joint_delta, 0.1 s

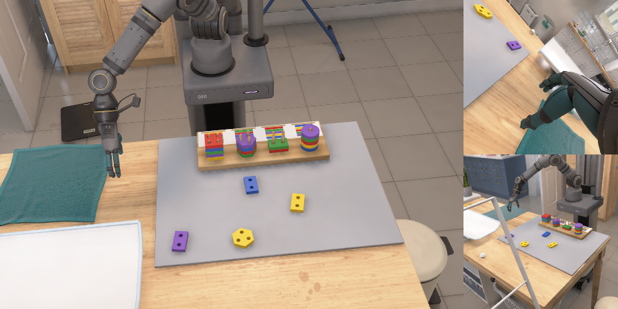R joints 17 35 -31 96 69 41 -86, 490 -278 867, 0 0 -100, 100 -5 0, 72, tips 13 -3 104, 18 82 105, 4 82 105. Torso joints 492. Base. Camera 1455 -11 1813, -71 3 -70, 9 99 -5

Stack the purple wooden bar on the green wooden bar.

R438539515461497440590501t500501500i500500500m500499500 B500500500
